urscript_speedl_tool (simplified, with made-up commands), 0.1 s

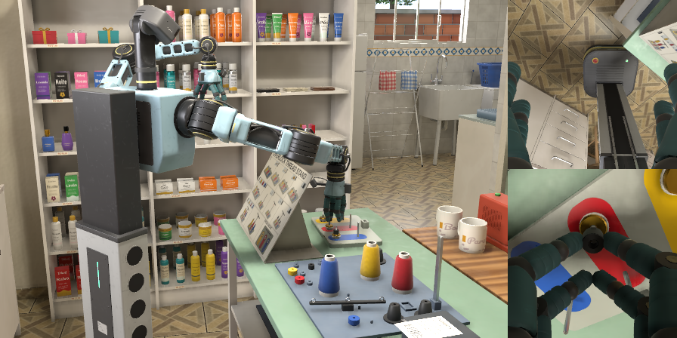R 273 607 1772, 0 100 0, 41 0 91, 13, tips 19 -14 131, 19 15 131, -19 7 128, -19 -7 128. L -169 254 2067, 0 100 0, 77 0 -64, 112, tips 19 66 131, 19 -66 131, -19 -66 131, -19 66 131. Base. Camera 672, 0 24 97, 100 1 0

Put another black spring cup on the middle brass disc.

right: speedl(in_tool([0.000, -0.001, 0.022, 0.00, 0.00, 0.00]), a=5)
right: rq_move(255)
right: set_thumb([0.000, 0.000, 0.000])
right: set_index([0.000, 0.000, 0.000])
right: set_middle([0.000, 0.000, 0.000])
right: set_ring([0.000, 0.000, 0.000])
left: speedl(in_tool([0.000, 0.000, 0.000, 0.00, 0.00, 0.00]), a=5)
left: rq_move(0)
left: set_thumb([0.000, 0.000, 0.000])
left: set_index([0.000, 0.000, 0.000])
left: set_middle([0.000, 0.000, 0.000])
left: set_ring([0.000, 0.000, 0.000])
set_base([0.000, 0.000, 0.00])
